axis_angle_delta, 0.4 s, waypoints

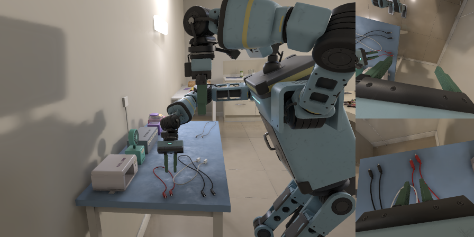R 517 111 68, -6 57 -82, 99 11 0, 25. L 368 387 396, 0 0 -100, 0 100 0, 110. Base. Camera 345 1022 519, 14 -96 -24, -99 -14 -4

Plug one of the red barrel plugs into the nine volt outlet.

right position: -0.2 4.8 -0.9; rotation: 0.04 0.00 1.00 9.0; gripper: 3.0
left position: 0.0 0.0 0.0
base: 0.0 0.0 0.0
